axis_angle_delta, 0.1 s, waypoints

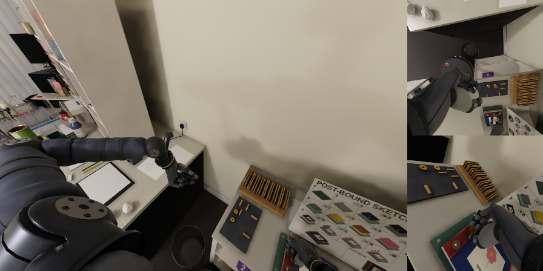R 407 -224 61, 0 0 -100, 94 35 0, 15, tips 12 31 124, 24 62 125, 6 59 126, -10 41 61, -21 40 56. L 388 235 304, 33 -81 -49, 19 -45 87, 17, tips 15 -31 125, 24 -62 126, 6 -63 125, -10 -40 66, -21 -39 60. Base. Camera 125 41 810, 67 37 -64, 48 -88 0

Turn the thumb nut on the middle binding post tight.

right position: -0.1 0.1 0.0; rotation: -0.01 -0.01 -1.00 30.2; gripper: 0.0; thumb: -0.1 1.4 -0.5; index: -0.1 -0.4 -0.1; middle: 0.0 -0.8 -0.4; ring: 0.0 0.0 -0.2; little: 0.0 0.0 -0.2
left position: 0.0 0.1 0.0; rotation: -0.48 0.21 -0.85 0.4; gripper: 1.6; thumb: 0.1 -0.1 -0.1; index: 0.0 0.0 0.0; middle: 0.0 -0.1 0.0; ring: 0.0 0.0 0.0; little: 0.0 0.0 0.0
